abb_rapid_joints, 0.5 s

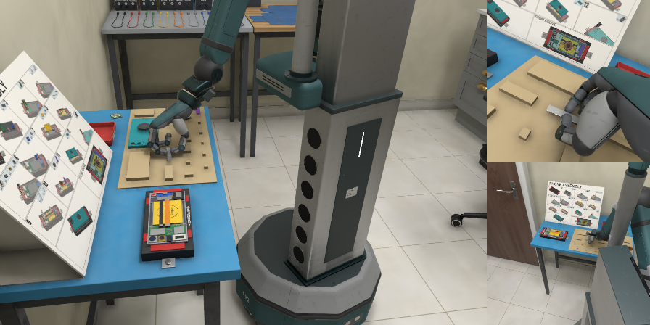R joints -98 39 118 -20 37, -47 554 7, -38 14 -91, 36 93 0, 0, tips 17 35 106, 19 55 108, 6 44 69. Torso joints 600. Base. Camera -901 849 542, 73 -44 -53, -50 -86 3
MoveAbsJ [-97.6,39.1,117.7,-19.8,36.6], vmax, fine, tool0;
g_MoveTo 0.0;
Set_thumb [17.3,34.7,106.2];
Set_index [18.7,54.9,108.0];
Set_middle [6.4,43.6,68.8];
Set_torso [599.6];
Set_base [0.0,0.0,0.0];

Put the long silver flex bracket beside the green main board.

MoveAbsJ [-96.8,35.3,118.9,-17.2,36.8], vmax, fine, tool0;
Set_thumb [17.5,35.8,105.4];
Set_index [18.7,52.3,106.7];
Set_middle [6.4,43.6,68.2];
